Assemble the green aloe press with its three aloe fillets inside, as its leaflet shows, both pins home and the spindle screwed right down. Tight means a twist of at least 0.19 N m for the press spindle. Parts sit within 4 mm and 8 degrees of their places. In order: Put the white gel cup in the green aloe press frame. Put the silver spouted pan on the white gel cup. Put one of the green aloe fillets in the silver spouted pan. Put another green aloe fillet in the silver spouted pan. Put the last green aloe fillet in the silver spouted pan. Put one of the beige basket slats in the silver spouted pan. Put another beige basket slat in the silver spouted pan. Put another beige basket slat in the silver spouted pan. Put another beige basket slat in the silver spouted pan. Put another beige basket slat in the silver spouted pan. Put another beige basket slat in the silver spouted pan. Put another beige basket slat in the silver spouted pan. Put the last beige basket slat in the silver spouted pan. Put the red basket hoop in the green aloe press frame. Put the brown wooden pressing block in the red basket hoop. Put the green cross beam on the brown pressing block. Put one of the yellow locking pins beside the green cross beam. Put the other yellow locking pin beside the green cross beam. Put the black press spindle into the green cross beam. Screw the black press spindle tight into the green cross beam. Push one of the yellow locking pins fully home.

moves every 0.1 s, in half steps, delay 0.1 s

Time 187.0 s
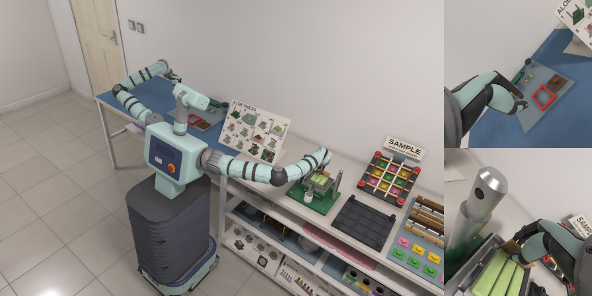C537 R645775566500600504562497578018t512524605i520555605m505554605e571733504 L437730706500600500430500428001t513471604i513451605m506463562e359712658

R497458500
R493432505501494501500
R488412508500488503500
R485400511500482503500
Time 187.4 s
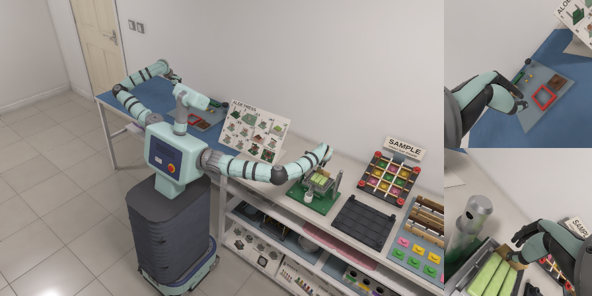C537 R645767566500600504561497579018t512524605i520555605m505554605e571731505 L437730706500600500430500428001t513471604i513451605m506463562e359712658

R485394513500480503500
R484392515500478503500
R482398513500480503500
R485418511500484503500
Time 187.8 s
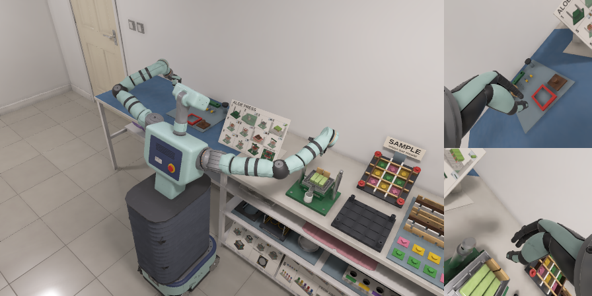C537 R642745569497600504549498587018t512524605i520555605m505554605e575728513 L437730706500600500430500428001t513471604i513451605m506463562e359712658

R488442508500488503500
R493470505
R497490500
hold
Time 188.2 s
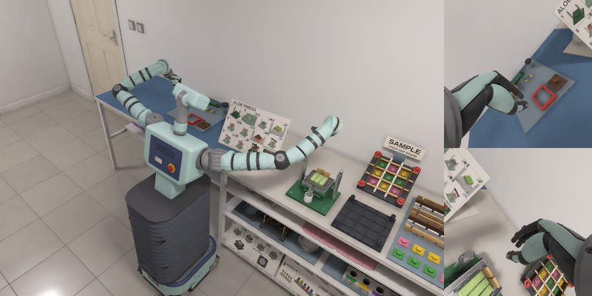C537 R640732571495600505541498591018t512524605i520555605m505554605e577724523 L437730707500600500430500428001t513471604i513451605m506463562e359712658

hold
hold
hold
B500502503
B500507513
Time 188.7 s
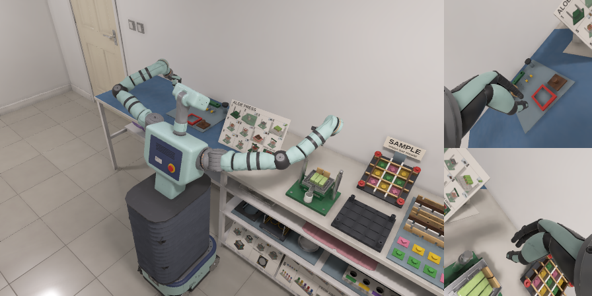C537 R640732571495600504541498591018t512524605i520555605m505554605e577724523 L437730706500600500430500428001t513471604i513451605m506463562e359712658

B500515528
B500522542
B500529553
B500534562
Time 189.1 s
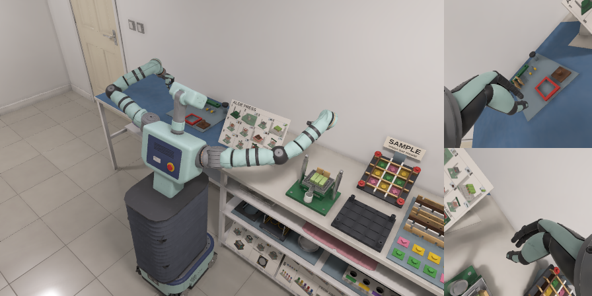C537 R634732590494600504533498594018t512524605i520555605m505554605e574724537 L421729709499600500436500423001t513471604i513451605m506463562e346712655

B499537568
B499539571
B499539571
B499536568
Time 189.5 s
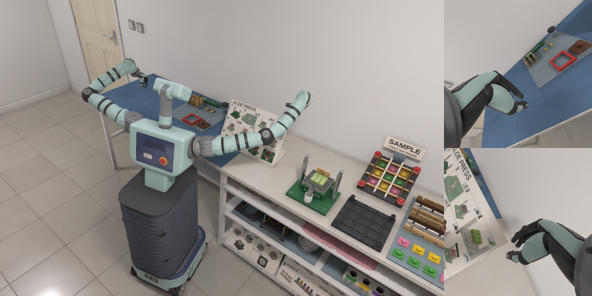C537 R610732638494600503514498599018t512524605i520555605m505554605e562724573 L377730711500600500453500412001t513471604i513451605m506463562e315712643

B499533561
R502498495 B499528552
B500521540
B500514526
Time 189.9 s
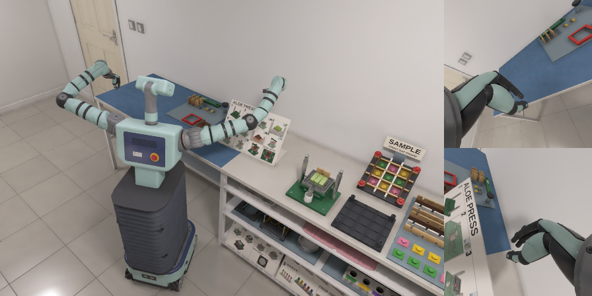C537 R579731676494600501495498600018t512524605i520555605m505554605e545724603 L336730705500600500470500405001t513471604i513451605m506463562e289712626

B500507512
B503503509
B509504518
B516508532
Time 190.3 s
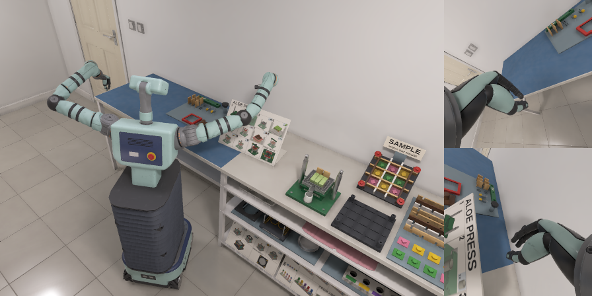C537 R569732686493600501490498599018t512524605i520555605m505554605e539724613 L326729701500600500476500403001t513471604i513451605m506463562e283712621

B523512545
B528516556
B531519564
B533520569
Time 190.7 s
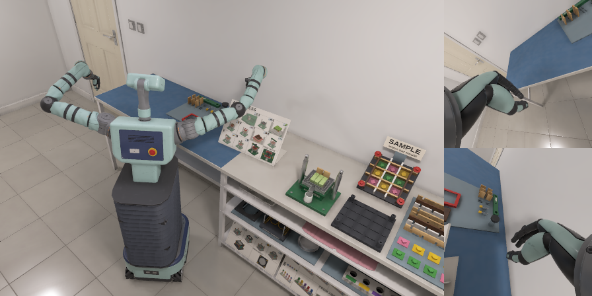C537 R549732717493600500476498597018t512524605i520555605m505554605e529724640 L306730700500600500489500401001t513471604i513451605m506463562e274712614

B534521572
B533520571
B531519566
B528517559
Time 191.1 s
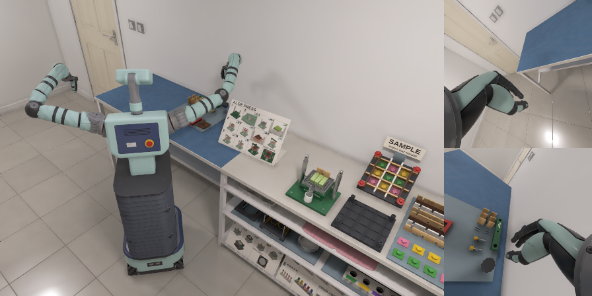C537 R508732760493600499456498590018t512524605i520555605m505554605e505724680 L274730691500600500510500401001t513471604i513451605m506463562e261712600

B524514549
B518510537
B511506523
hold
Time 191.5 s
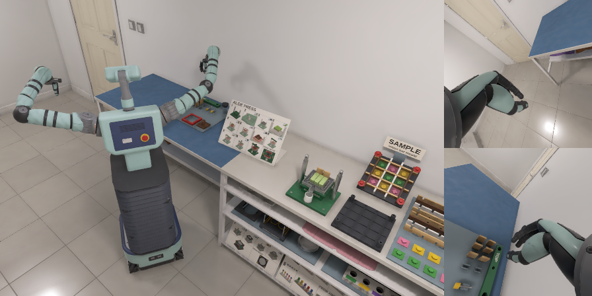C537 R473732784494600497443499582018t512524605i520555605m505554605e483724704 L252730681500600500525500403001t513471604i513451605m506463562e254712588

hold
hold
hold
hold
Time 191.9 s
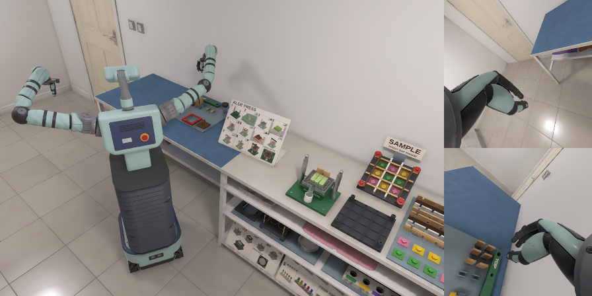C537 R471732786493600498442498581018t512524605i520555605m505554605e481724707 L251729678500600500527500404001t513471604i513451605m506463562e253712587

hold
hold
hold
hold
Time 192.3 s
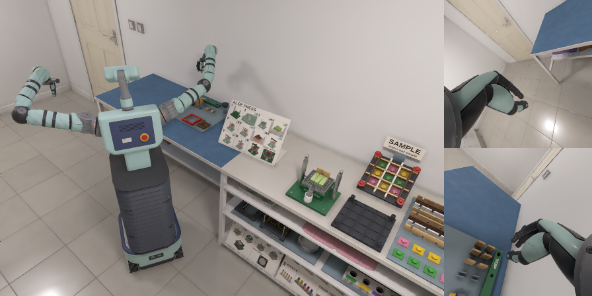C537 R470732786494600497442498581018t512524605i520555605m505554605e480724707 L251730679500600500527500404001t513471604i513451605m506463562e253712587

hold
R497514495500498500500
R493534494500494500500
R490558492498490502500
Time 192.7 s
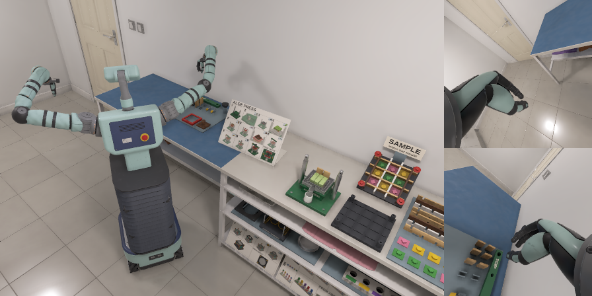C537 R470733786494600498441498581018t512524605i520555605m505554605e481725706 L251730679500600500527500404001t513471604i513451605m506463562e253712587

R488580489498486502500
R486590487498484502500
R486594487498484502500
R486594489498486502500
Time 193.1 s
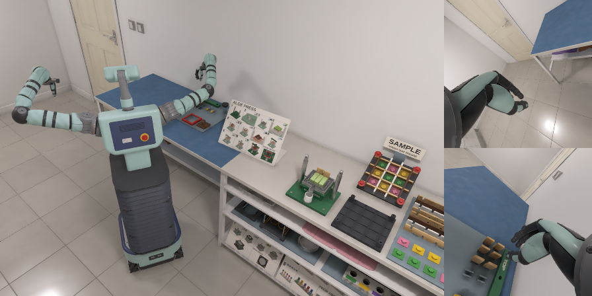C537 R467750784494600495434499575018t512524605i520555605m505554605e487732702 L251730679500600500527500404001t513471604i513451605m506463562e253712587

R484592488498486502500
R484590488498484502500
R486588489498484502500
R492578490498490500500
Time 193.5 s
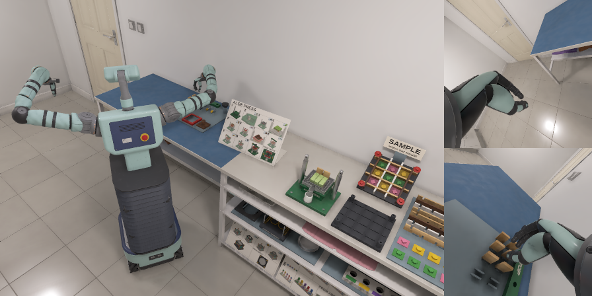C537 R464771782493600493426500567018t512524605i520555605m505554605e489740700 L251730679500600500527500404001t513471604i513451605m506463562e253712587

R495566493
R497554495
R501544496
R500534498
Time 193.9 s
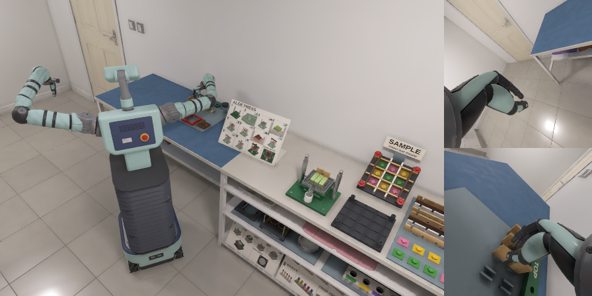C537 R463787781494599492423500564018t512524605i520555605m505554605e489748700 L251730679500600500527500404001t513471604i513451605m506463562e253712587

R500522498
R498508498
hold
hold
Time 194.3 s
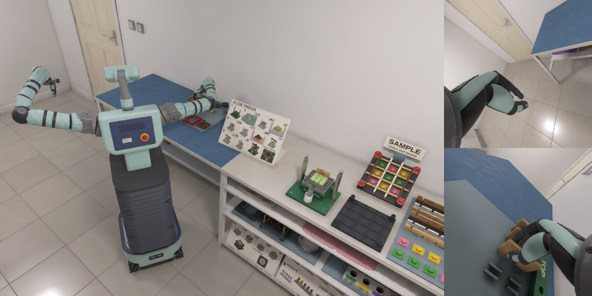C537 R463793781494599492423500564018t512524605i520555605m505554605e489751700 L251730679500600500527500404001t513471604i513451605m506463562e253712587

Rt500505500i500498500m500497500
Rt500507500i500496500m500495500
Rt500507500i500496500m500495500
Rt500506500i500495500m500495500
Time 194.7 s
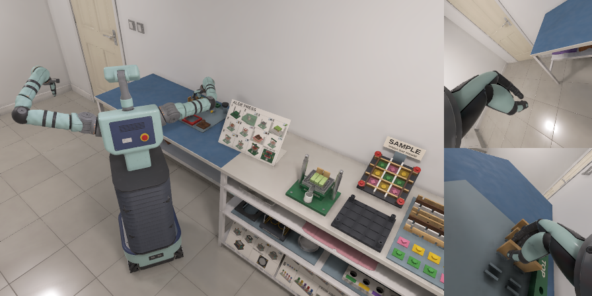C537 R463793781494599492423500564012t512527605i520553605m505552605e489751700 L251730679500600500527500404001t513471604i513451605m506463562e253712587

Rt500506500i500495500m500495500
Rt500501499i500495500m500499499
Rt501506498i499499500m500498499
Rt501512495i499497498m499495497
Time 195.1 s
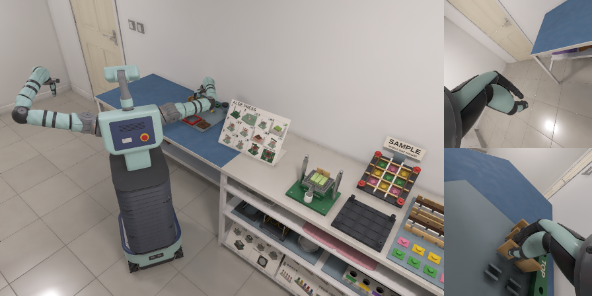C537 R463793781494599492423500564005t512531606i521548606m506548606e489751700 L251730679500600500527500404001t513471604i513451605m506463562e253712587

Rt502518493i498495497m499492496
R500490498t502518493i498493497m499491496
R500480498i498492497
R501468496
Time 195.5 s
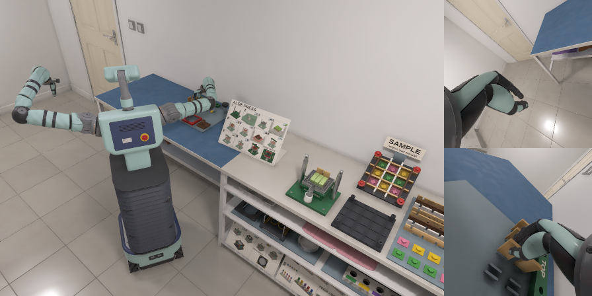C537 R463792782494599492423500564003t512533604i520549605m505548605e489751700 L251730679500600500527500404001t513471604i513451605m506463562e253712587

R501460496
R500464498
R498476498
R498488498
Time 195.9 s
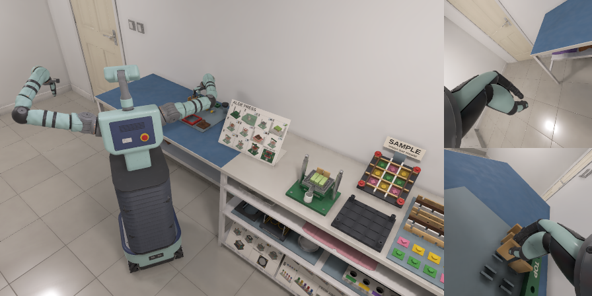C537 R463786781494599492423500564003t513533604i519549605m505548605e489747700 L251730679500600500527500404001t513471604i513451605m506463562e253712587

R500494498
hold
hold
R502478492e502486498
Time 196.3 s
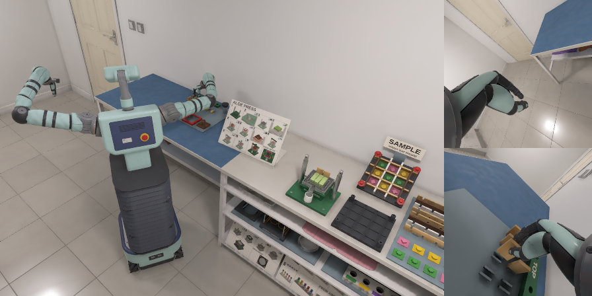C537 R463785782494599492423500564003t513533604i519549605m505548605e489747700 L251730679500600500527500404001t513471604i513451605m506463562e253712587

R505458487e507474495
R506432481e508466490
R507410475e508454490
R510400472 Le499500504
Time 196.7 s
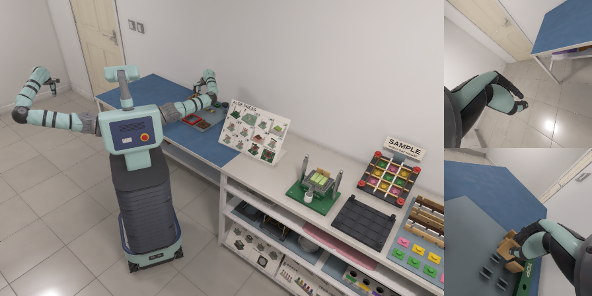C537 R464774779494599492423500564003t513533604i519549605m505548605e491742698 L251729679500600500527500404001t513471604i513451605m506463562e253712587

R511400470t501516494
R510402472
R510396473
R510398472
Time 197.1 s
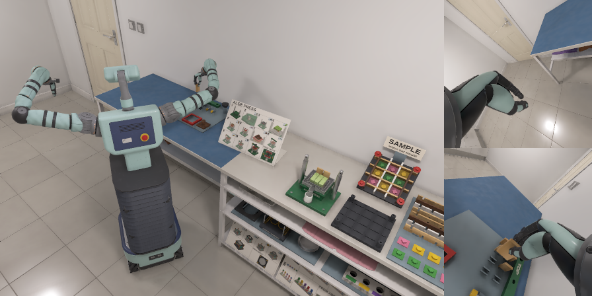C537 R466752773494600492423500564003t512533604i519549605m505548605e493731694 L251730679500600500527500404001t513471604i513451605m506463562e253712588

R511400470
R511400470
R510406473
R509428479
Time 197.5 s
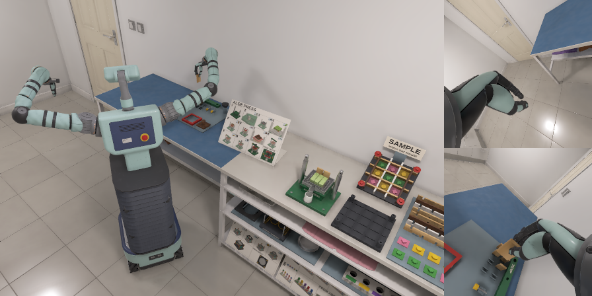C537 R468730767494599492423500564003t512533605i519549605m505548605e491723695 L251730679500600500527500404001t513471604i513451605m506463562e253712587

R503452486
R502474492
hold
hold
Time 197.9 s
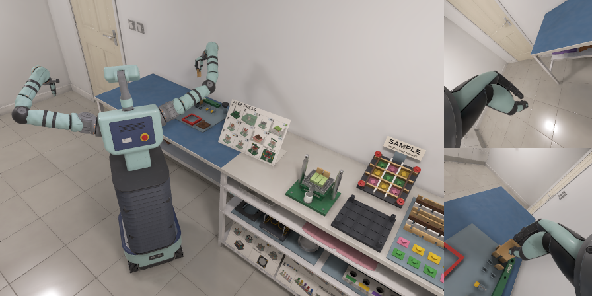C537 R469722765494599492423500564003t512533605i519549605m505548605e488720697 L251730679500600500527500404001t513471604i513451605m506463562e253712587

hold
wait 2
B496498499
Rt500516494 B488495497
B480492496
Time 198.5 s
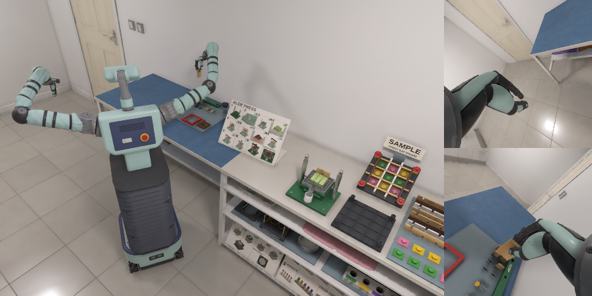C537 R469722765494599491423501564003t512533605i519549605m505548605e489720697 L252730679500600500526500404001t513471604i513451605m506463562e254712587

R509494488 B472489494
B464486492
B457483491
B451480489
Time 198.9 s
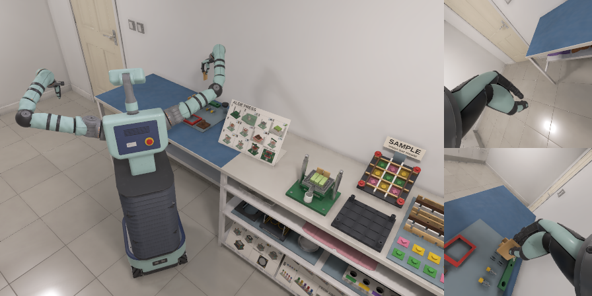C537 R483722751494599492424501565003t512533605i519549605m505548605e499720684 L263730670500600500524500403001t513471604i513451605m506463562e262712579

B445479488
B442477487
B439476487
B437475486
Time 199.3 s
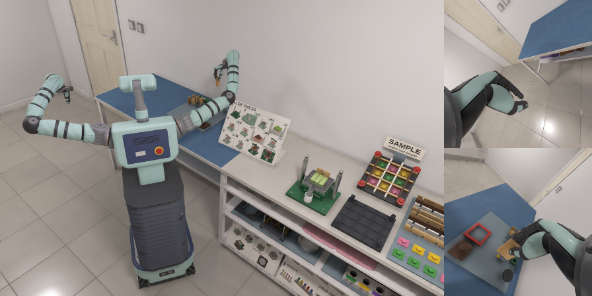C537 R506722728493599492427500568003t512533605i519549605m505548605e519720662 L283730655500600500521500402001t513471604i513451605m506463562e278712565

B435475486
B436475486
B438476486
B441477487
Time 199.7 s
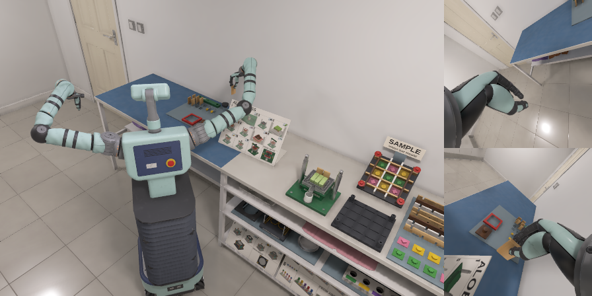C537 R531722699493599493430500571003t512533605i519549605m505548605e541720634 L306729636500600500517500401001t513471604i513451605m506463562e296712547

B444478488
B449480489
B455482490
B462485492
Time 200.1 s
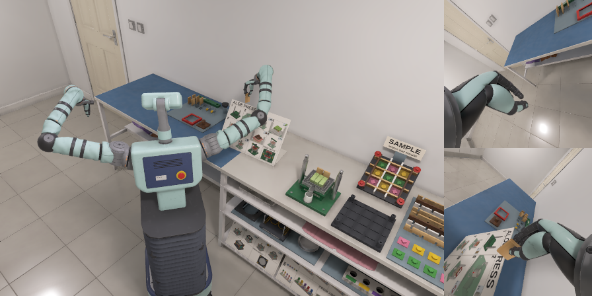C537 R551722675493599493432500574003t512533605i519549605m505548605e559720608 L324729620500600500513500401001t513471604i513451605m506463562e312712531

B470488493
B477491495
B485494497
B494497499
